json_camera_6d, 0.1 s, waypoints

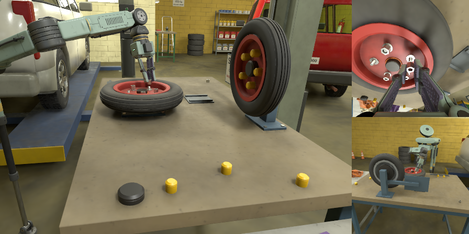R -114 -163 1084, 19 98 10, 75 -21 63, 16. Base. Camera 357, 3 -93 -35
{"arm": {"position": [-0.114, -0.163, 1.084], "rotation": [-0.638, 0.050, 0.768, 0.745, -0.211, 0.633], "gripper": 0.016}, "base": [0.000, 0.000, 0.000]}

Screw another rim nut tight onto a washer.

{"arm": {"position": [-0.114, -0.159, 1.085], "rotation": [-0.638, 0.050, 0.768, 0.745, -0.211, 0.633], "gripper": 0.011}, "base": [0.000, 0.000, 0.000]}
